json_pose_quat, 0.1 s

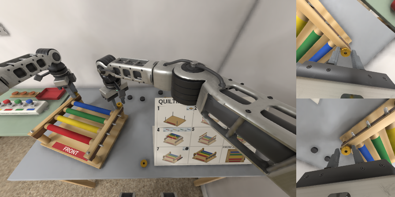R 472 145 133, 0 0 -100, -75 66 0, 38. L 556 414 131, 0 0 -100, 95 32 0, 36. Base. Head 0 45. Camera 121 0 523, 71 0 -71, 0 -100 0
{"right": {"position": [0.472, 0.145, 0.133], "rotation": [0.002, -0.413, 0.911, 0.000], "gripper": 0.038}, "left": {"position": [0.556, 0.414, 0.131], "rotation": [0.000, 0.582, 0.813, 0.000], "gripper": 0.036}, "base": [0.000, 0.000, 0.000], "head": [-0.002, 0.786]}

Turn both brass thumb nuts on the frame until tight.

{"right": {"rotation": [0.002, -0.274, 0.962, -0.001], "gripper": 0.000}, "left": {"rotation": [0.000, 0.621, 0.784, 0.000], "gripper": 0.003}}
